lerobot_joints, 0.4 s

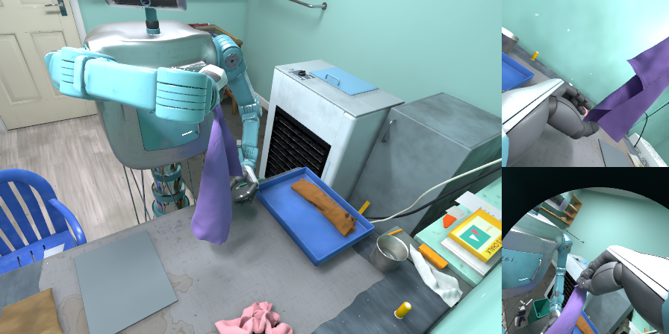R joints 114 0 -109 26 5 114 105, 440 -10 519, -47 25 -85, -49 73 48, 0, tips 11 46 123, 20 49 124, 4 55 127. L joints -8 32 -28 113 29 1 80, 408 87 165, 31 -95 -8, -95 -31 0, 28, tips 15 -25 124, 21 -69 126, 4 -68 125. Torso joints 377. Base. Camera 945 -253 814, -62 46 -64, 53 84 9
{"right_j1.pos": 114.3, "right_j2.pos": 0.3, "right_j3.pos": -108.8, "right_j4.pos": 25.9, "right_j5.pos": 4.7, "right_j6.pos": 113.7, "right_j7.pos": 104.8, "right_grip.pos": 0, "right_thumb_x.pos": 11.1, "right_thumb_y.pos": 45.5, "right_thumb_z.pos": 123.2, "right_index_x.pos": 20.0, "right_index_y.pos": 49.3, "right_index_z.pos": 124.5, "right_middle_x.pos": 4.2, "right_middle_y.pos": 55.4, "right_middle_z.pos": 126.9, "left_j1.pos": -7.6, "left_j2.pos": 32.4, "left_j3.pos": -28.3, "left_j4.pos": 112.6, "left_j5.pos": 28.8, "left_j6.pos": 1.2, "left_j7.pos": 80.1, "left_grip.pos": 29, "left_thumb_x.pos": 15.2, "left_thumb_y.pos": -25.4, "left_thumb_z.pos": 124.4, "left_index_x.pos": 21.4, "left_index_y.pos": -68.6, "left_index_z.pos": 125.7, "left_middle_x.pos": 3.9, "left_middle_y.pos": -68.3, "left_middle_z.pos": 125.2, "t1.pos": 376.6, "forward.pos": 0.0, "left.pos": 0.0, "turn_left.pos": 0.0}

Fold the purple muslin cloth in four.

{"right_j1.pos": 114.3, "right_j2.pos": 0.3, "right_j3.pos": -108.8, "right_j4.pos": 25.9, "right_j5.pos": 4.7, "right_j6.pos": 113.7, "right_j7.pos": 104.8, "right_grip.pos": 0, "right_thumb_x.pos": 18.1, "right_thumb_y.pos": 65.6, "right_thumb_z.pos": 114.4, "right_index_x.pos": 19.5, "right_index_y.pos": 36.6, "right_index_z.pos": 118.5, "right_middle_x.pos": 4.8, "right_middle_y.pos": 44.9, "right_middle_z.pos": 121.6, "left_j1.pos": -7.6, "left_j2.pos": 32.4, "left_j3.pos": -28.3, "left_j4.pos": 112.6, "left_j5.pos": 28.8, "left_j6.pos": 1.2, "left_j7.pos": 80.1, "left_grip.pos": 29, "left_thumb_x.pos": 15.2, "left_thumb_y.pos": -24.7, "left_thumb_z.pos": 124.5, "left_index_x.pos": 21.4, "left_index_y.pos": -68.5, "left_index_z.pos": 126.2, "left_middle_x.pos": 3.9, "left_middle_y.pos": -68.3, "left_middle_z.pos": 125.5, "t1.pos": 376.6, "forward.pos": 0.0, "left.pos": 0.0, "turn_left.pos": 0.0}
